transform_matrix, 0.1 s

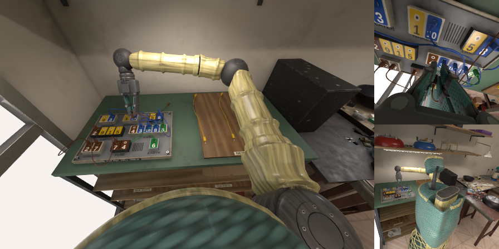R 662 35 128, -45 14 -88, -31 -95 1, 11. Base. Head -22 46. Camera 125 -31 527, 64 -26 -72, -38 -93 0
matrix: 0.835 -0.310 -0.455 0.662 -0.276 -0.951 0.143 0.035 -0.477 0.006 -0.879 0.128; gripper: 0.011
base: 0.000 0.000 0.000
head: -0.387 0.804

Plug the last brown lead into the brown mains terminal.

matrix: 0.829 -0.311 -0.465 0.666 -0.272 -0.950 0.152 0.051 -0.490 0.000 -0.872 0.120; gripper: 0.000
head: -0.385 0.804
